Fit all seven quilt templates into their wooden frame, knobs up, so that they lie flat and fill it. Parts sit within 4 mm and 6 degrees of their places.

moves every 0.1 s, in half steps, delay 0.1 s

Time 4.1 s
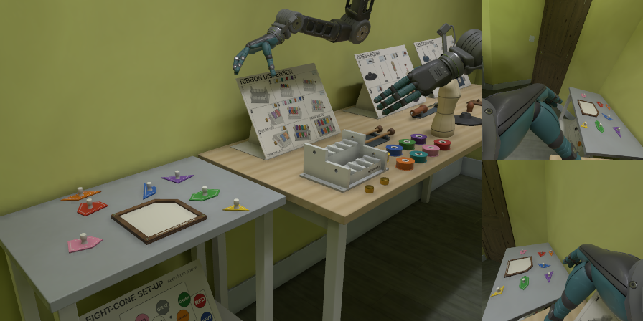C522 R509570616492584447401488496096t515488623i521606624m504606625r487607622e605546702 L585569515435563543557501582096t515512623i521394624m504394625r487393622e713547552

hold
Lm500502500
Li498500500m500519499r500511501
Li496500500m500544485r500542494
Li495500500m502554462r502563467
Lm502540457r503550448
Li498500500m502517470r502522457
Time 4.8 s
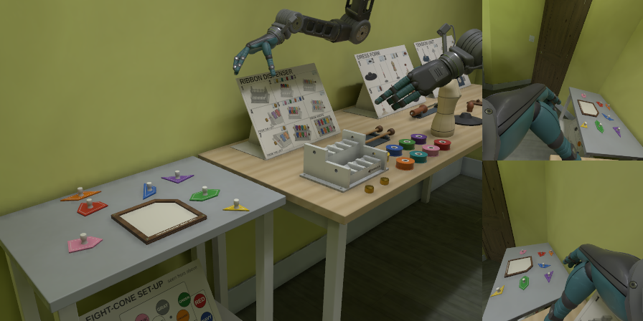C522 R509570616492584447401488496096t515488623i521606624m504606625r487607622e605546702 L585569515435563543557501582073t515512623i516396624m505452590r489457590e713547552

Lr501503478
Lm500501494r500500492
Rt500501500i500499500m500499500r500499500 Lt500499500i500501500m500500495r500499496
R506500499t500511501i500488501m500488500r500488500 L503502501500498500500t500488501i500511501
R517498497497498499500t500512501i500486501 L505506501499494498500t500485501i500513501
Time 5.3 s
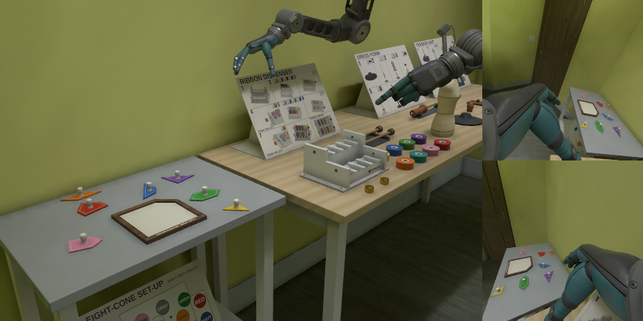C522 R509570616491584447401488496095t515492624i521601625m504603625r487603622e606546702 L586569515435563543556502583066t515508624i515399625m506457574r490460566e713547553

R537498492492494498500t500514501i500487500m500488500r500489500 L514516503498486497500t500485501i500515501
R557496486488492496500t500513500i500488500m500488500r500488500 L520526506496478493500t500487500i500514500
R578496483484490493500t500512500i500488500m500488500r500488500 L527536509497470490500t500486500i500513500
R594494478481488493500t500505500i500495500m500489500r500489500 L533542508495464489500t500487500i500512500e488518608
R600492477479486492500t500504500i500496500m500495500r500495500 L534546510497460488500t500489500i500512500e489510602
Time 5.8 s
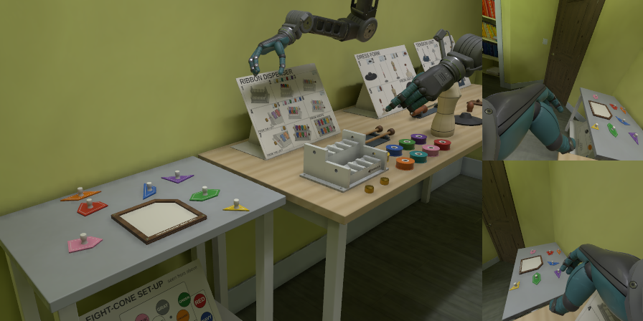C522 R524568612498578438401491490056t515511624i521581625m504582625r488583622e616544706 L591576516432568528539501592031t515485624i515422625m506457574r490460566e712550570

R604492475479486492500t500500499i500499500m500500499r500497500 L536546509497458488500t500491500i500510500e491504590
R602492476479486489500t500510499i500493499m500499499 L536544509497458488500t500493500i500505500e491500578
R603492473479486489500t500502500i500499500m500499500 L534546510497460488500t500498500i500503500e488498573
R601492474479486489500t500510500i500495500m500496500 L532546511499460487500e483494564
R601492474479486489500t500498501i500502501m500499501 L531546509501460486500t500494498i500509498m500500499r500500499e479494555
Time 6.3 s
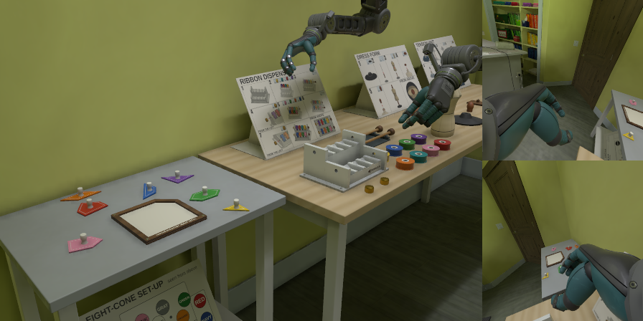C522 R551566605512566426402496480046t515517624i521577625m504579625r488580622e629537713 L600587517434575503505500600018t515477625i516431625m506457574r490460566e710550589

R596494477482488490500t500497500i500502500 L533546508502460487500t500499500i499501500m500500501r500501500e481496542
R588494479482490490500 L533546508502460487500t500492499i500506499m500500499r500500499e484498528
R567496483488492491500t500498500 L530542507502462487500t500501501i500496501m500500501r500500501e486500515
R545498489491494494500 L525536506503466489500e487500506
R522498494 L519530505502474492500e490502499
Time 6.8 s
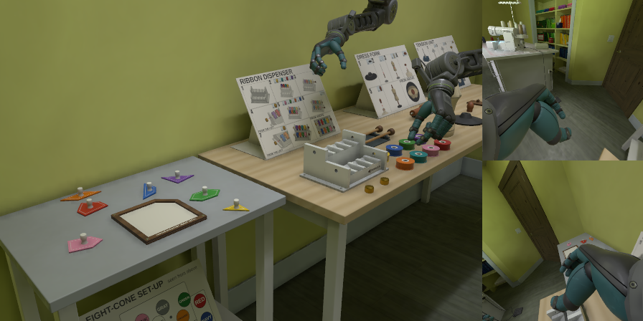C522 R571564599523554419404500473050t515514624i521579625m504579626r488580622e636531718 L608599519446582483471500596014t515473624i516433625m506457574r490460566e707550595

R511500498497498499500 L514520503501482495500t500502500e496502493
L508510502501490497500e499502494
hold
L500502500
hold
hold
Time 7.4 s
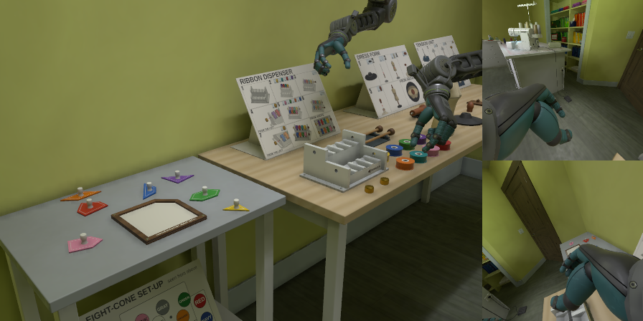C522 R571564599523554419404500472050t515514624i521579625m504579626r488580622e635530719 L610601519449583480465500594015t515475624i516432625m506457574r490460566e706550594

hold
B502500496
B505500490
B510500483
B514500476
B518500469
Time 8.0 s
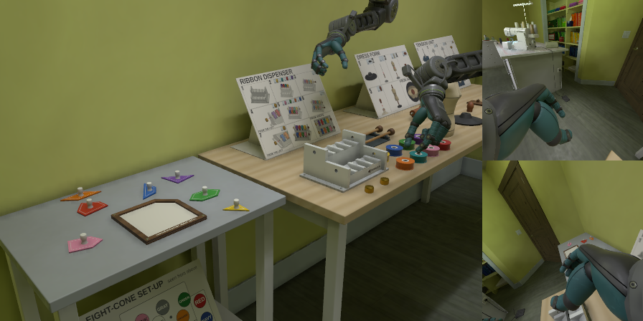C522 R568564601520554418403500476050t515514624i521579625m504579626r488580622e637530718 L603601519448584483469500595015t515475624i516432625m506457574r490460566e702550590

B522501462
B526502455
B531503449
B535504444
B540507438
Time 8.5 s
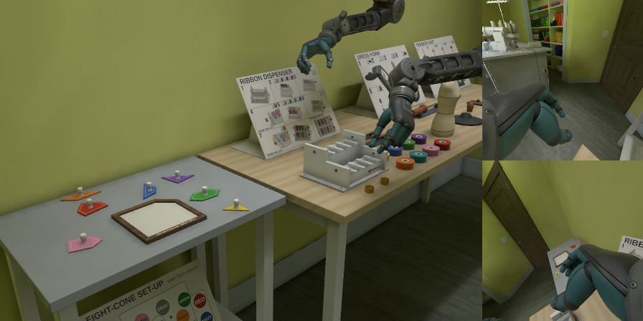C522 R554564606507554416400500492050t515514624i521579625m504579626r488580622e641530711 L576601520446584491484500599015t515475624i516432625m506457574r490460566e685550574

B544509433
B548512428
B551515424
B554520420
B557524416
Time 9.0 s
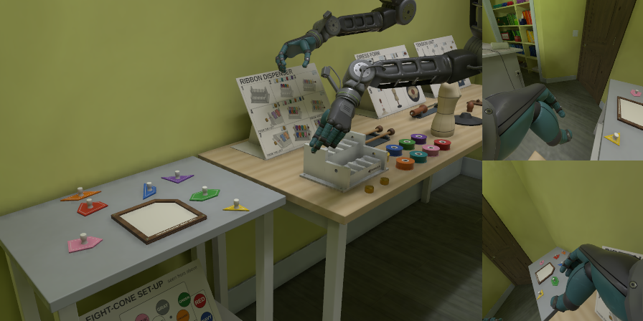C522 R536564613485554417401500517050t515514624i521579625m504579626r488580622e646530692 L535601523445584505509500600015t515475624i516432625m506457574r490460566e654550549

B559529413
B560534411
B559539410
B558543408
B556546407
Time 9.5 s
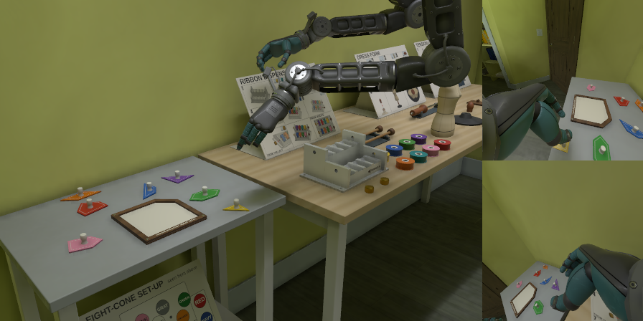C522 R518564617461554425411500546050t515514624i521579625m504579626r488580622e647530659 L490601532449584521539500592015t515475624i516432625m506457574r490460566e612550520

B553550407
B548554408
B544556409
B540556411
B535556413
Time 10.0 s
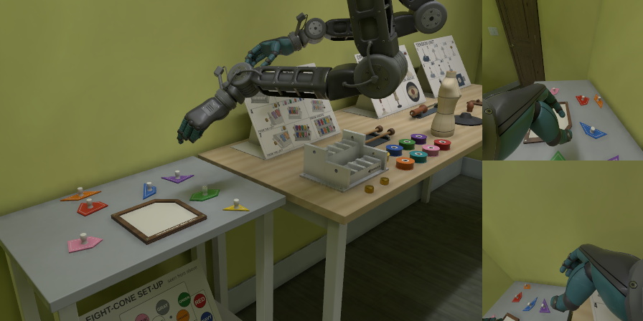C522 R507564617439554442431500572050t515514624i521579625m504579626r488580622e643530617 L454601545459584536566500575015t515475624i516432625m506457574r490460566e566550496

B529556415
B524554418
B520552422
B516549426
B512545431
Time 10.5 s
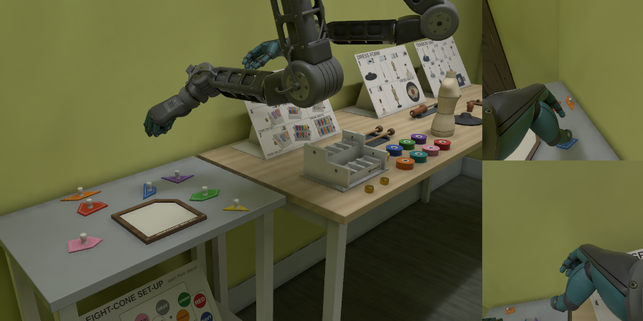C522 R506564614425554461453500588050t515514624i521579625m504579626r488580622e636530575 L435601560470584546584500554015t515475624i516432625m506457574r490460566e528550481

B508541436
B506536441
B504532447
B502528453
B500524459
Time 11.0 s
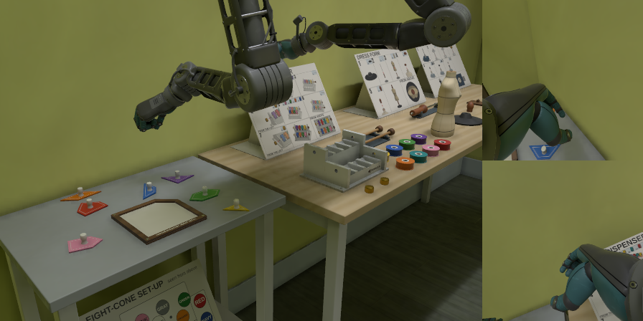C522 R509564610419554476472500596050t515514624i521579625m504579626r488580622e629530546 L428601571480583551593500536015t515475624i516432625m506457574r490460566e505550475

B500519466
B500515473
B500511480
B500507487
B500503494
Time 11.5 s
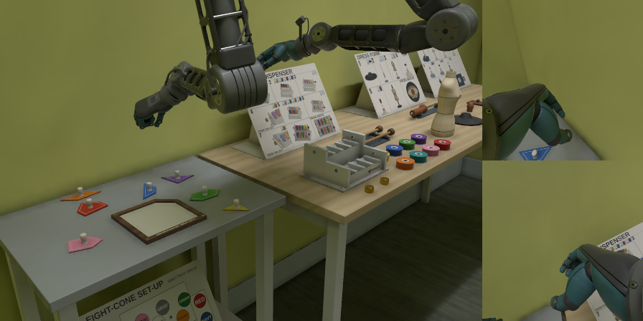C522 R511564607417554484480500598050t515514624i521579625m504579626r488580622e625530533 L428601575485584553596500527015t515475624i516432625m506457574r490460566e495550473

hold
hold
hold
hold
R500504500 L500504500
R500516500e500516500 L500516500e500516500
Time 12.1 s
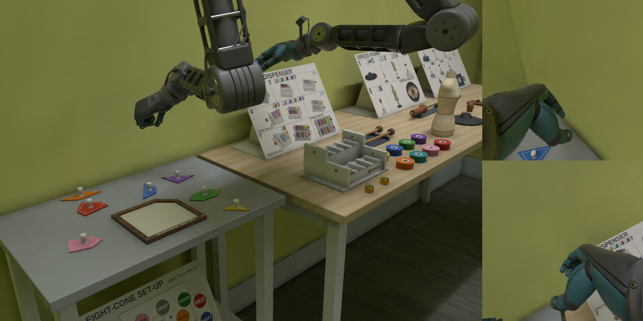C522 R512564607417554484481500598050t515514624i521579625m504579626r488580622e625530533 L428602576485584553596500527015t515475624i516432625m506457574r490460566e495550473

R500534500e500534500 L500534500e500534500
R500548500e500548500 L500548500e500546500
R500552500e501546502 L500550500e500546500
R500548500e501544502 L500548500e500544500
R500538500e499544498 L500536500e500544500
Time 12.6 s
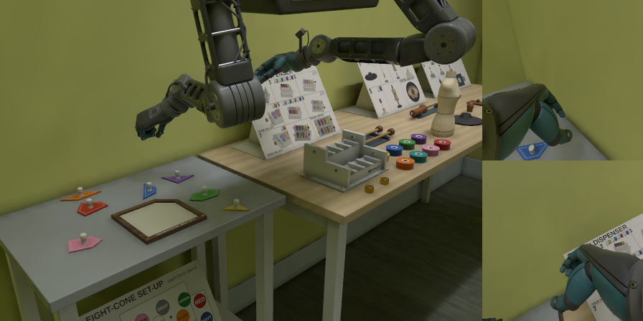C522 R512575607417554484481500598050t515514624i521579625m504579626r488580622e625540533 L428612576485583553596500527015t515475624i516432625m506457574r490460566e495560474

Re498528497 L500520500e502530499
hold
R500498500
hold
hold
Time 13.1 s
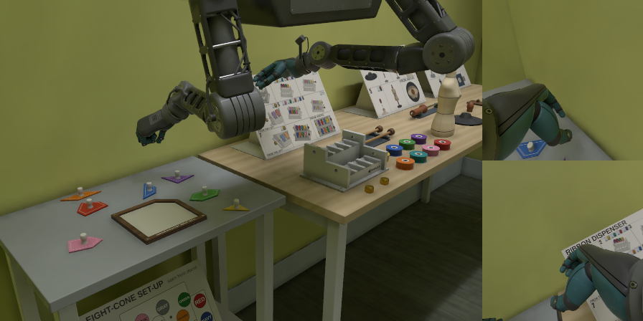C522 R512577607417554484481500598050t515514624i521579625m504579626r488580622e625544533 L428615576485583553596500527015t515475624i516432625m506457574r490460566e495563473

hold
L503502498500504500500e488500488
L507508496500510500500e474500476
L512516493500518500500e454498458
L517524490500526500500e435494446
L522530487500536500500e424488436
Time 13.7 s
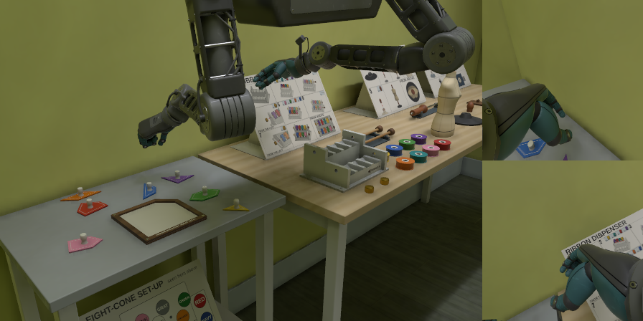C522 R512577607417554484481500598050t515514624i521579625m504579626r488580622e625544533 L430617575491583554599500516015t515475624i516432625m506457574r490460566e487563466

L526534484497540499500e441484442
L527536483497542499500e454484451
L529536487500542500500
L527536483500542500500
L527534483500542500500
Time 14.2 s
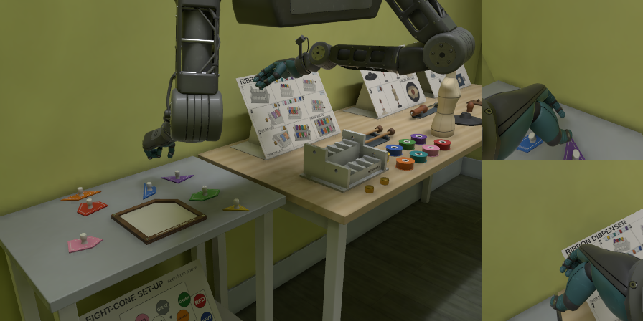C522 R512577607417554484481500598050t515514624i521579625m504579626r488580622e625544533 L438626570510584553598501481015t515475624i516432625m506457574r490460566e474559454

L525532487499540498500
L523528491499534498500
L515520493500524500500
L510514494500514500500
L505506497500508500500
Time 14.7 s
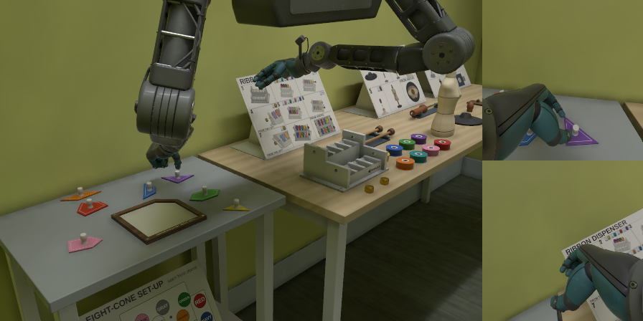C522 R512577607417554484481500598050t515514624i521579625m504579626r488580622e625544533 L443632567523584549590500457015t515475624i516432625m506457574r490460566e463556451

hold
hold
hold
L503504505
L505512511
L505522520
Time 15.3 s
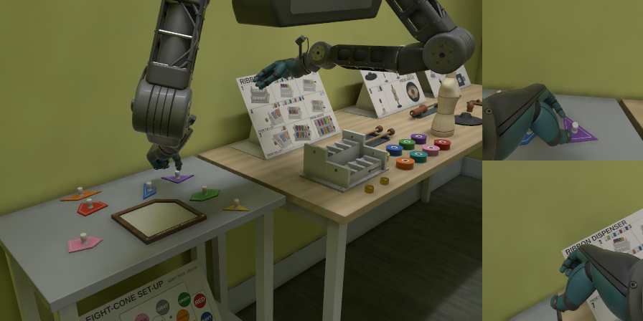C522 R511577607417554484481500598050t515514624i521579625m504579626r488580622e625544533 L443633568524584548590500456015t515475624i516432625m506457574r490460566e463556452

L506530525t500499500i499501500
L507532526t500495499i500505499m500500499r500500499
L507528524500498500500t500495500i500505500m500499500e510514532
L505518516i500505500e504508521
Lt500497500i500504500e502504511
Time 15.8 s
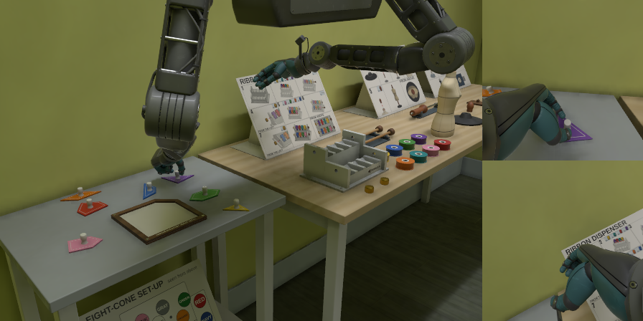C522 R512577607417554484481500598050t515514624i521579625m504579626r488580622e625544533 L445640574523584549590500456009t515471624i516436625m506456574r490460566e465560459

L501502502t500497500i500505500r500500501
Lt500496500i500505500
Li501505500
Lt500499499i500502499
Lt500495498i501506498m500500498r500500498
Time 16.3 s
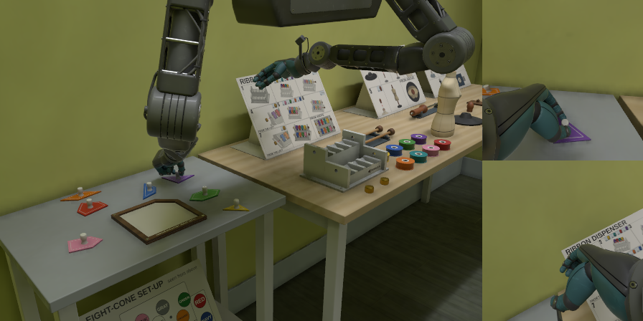C522 R512577607417554484481500598050t515514624i521579625m504579626r488580622e625544533 L445640574523584549590500457004t515468625i516441626m506456574r490460566e466560459

Lt501490497i502509497m500500497r500500497
Lt501489497i502510497m500500497r500500497
L499494498t501489497m500500497r500500497
L499482498t501489497i501511496m500500497r500500497
L501464497m500500497r500500497
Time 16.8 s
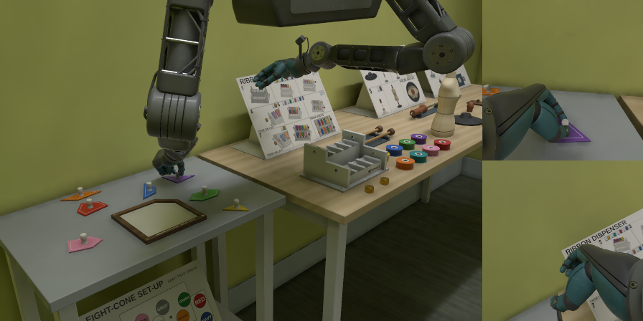C522 R512577607417554484481500598050t515514624i521579625m504579626r488580622e625544533 L445640574523584549590500457003t515467624i516442625m506456570r490460562e465560458

L502448496500498500500m500500497r500500497
L505446485499492498500
L507456473500484500500i502510497m500500497r500499497
L512472458502474499500
L515488447502466499500m500500497e586492469
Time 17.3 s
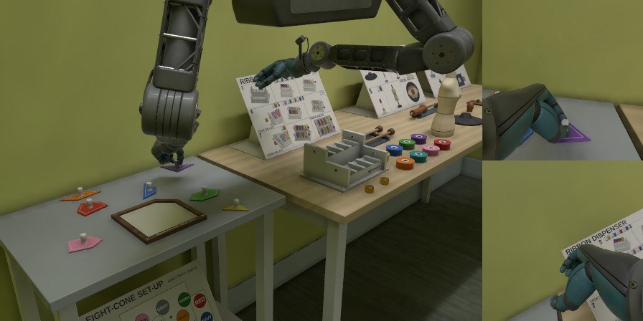C522 R511577607417554484481500598050t515514624i521579625m504579626r488580622e625544533 L446629570520584550593500463003t515467624i516442625m506455566r490459558e470557451

L515498440500462500500m500500497r500499499e596488472
L513500436500462500500
L517500436500460500500
L517502436500460500500t502489497r500499499e578478486
L518500437498460501500e541480482
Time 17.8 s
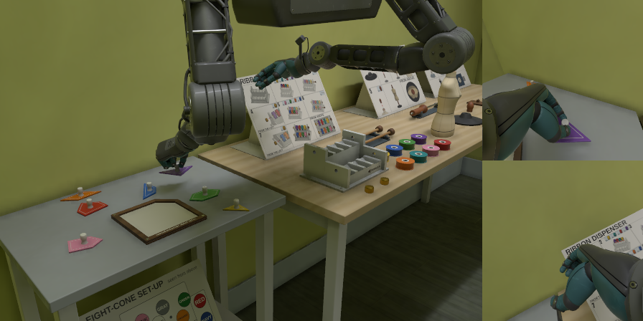C522 R511577607417554484481500598050t515514624i521579625m504579626r488580622e625544533 L449628555503584554600499495003t515467624i516442626m506455563r490458556e493552445

L514500438498462501500e512482477
L517500439500462500500e504484479
L519502439501460502500e509484483
L519502439500460500500e508486486
L517502439500460500500e520488490
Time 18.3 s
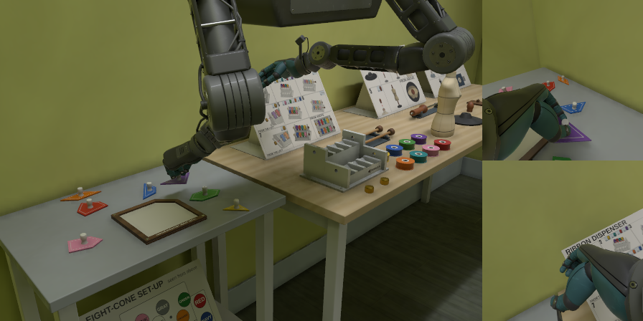C522 R512577607417554484481500598050t515514624i521579625m504579626r488580622e625544533 L453628539484584552596500529003t516467624i516442626m506455563r490457556e496548440

L517500439500462500500e520488490
L517500439500460500500e514490492
L518500440500460500500e505492492
L515502440500460500500e501494495
L518502440499462498500e514492496
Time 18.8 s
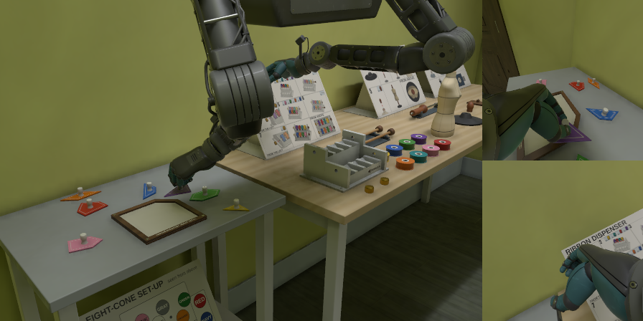C522 R511577607417554484481500598050t515514624i521579625m504579626r488580622e625544533 L456628523468584544581500559003t516467624i516442626m506455563r490457556e498546438

L516504441499464498500e520492498
L516510448500466500500e509498499
L510518459498474501500e498504504
L505524474498482501500e499506510
L503528486500490500500e503508512
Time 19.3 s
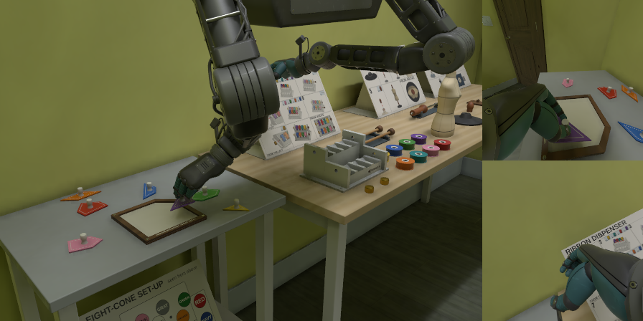C522 R512577607417554484481500598050t515514624i521579625m504579626r488580622e625544533 L459630510457584533562500579003t516467624i516442626m506455563r490457556e500545438

L502528496
L502522499
L500512500499500498500
L500506500
hold
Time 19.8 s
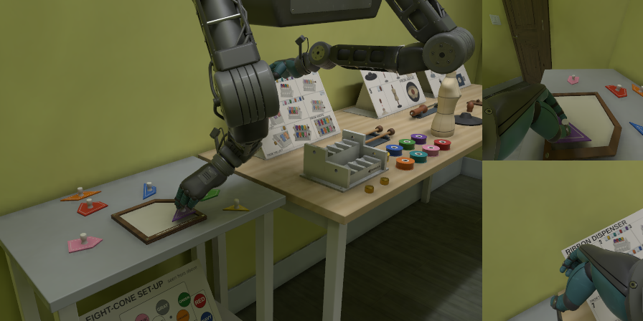C522 R512577607417554484481500598050t515514624i521579625m504579626r488580622e625544533 L459635509457584532559500581003t516467624i516442626m506455563r490457556e500547440

hold
hold
L505504501497498502500
L509508504495496503500
L510510505
L504508502
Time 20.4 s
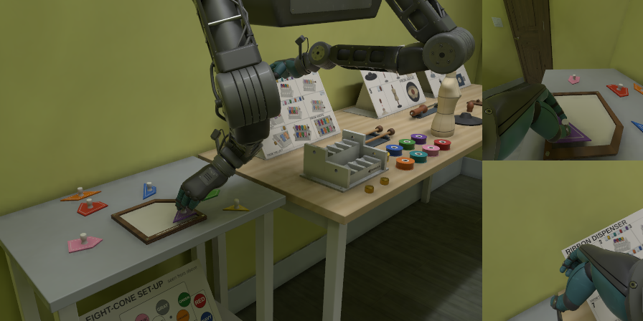C522 R512577607417554484481500598050t515514624i521579625m504579626r488580622e625544533 L460636510455584529558502582003t516467624i516442626m506455563r490457556e502548442

L499506498
L497508499
L500508500
L500506500
L503504501
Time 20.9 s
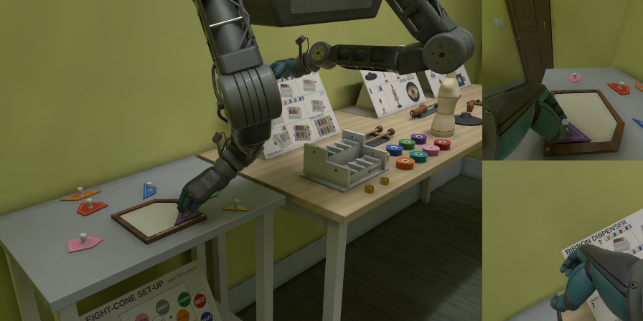C522 R512577607417554484481500598050t515514624i521579625m504579626r488580622e625544533 L460638510455584529558503582003t516467624i516442626m506455563r490457556e502549443

L504502500
L504502500
Lt502492498i501508497
L500502500t500497499i500503499
Lt500501500i500499500
